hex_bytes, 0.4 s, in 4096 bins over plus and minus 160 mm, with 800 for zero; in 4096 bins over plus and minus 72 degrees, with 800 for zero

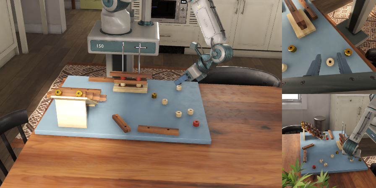R 182 576 1183, -60 70 37, 53 0 85, 38. Camera 1402, 1 48 88, 100 -3 0

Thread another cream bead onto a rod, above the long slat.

7227FC8E87F58007F5A6E
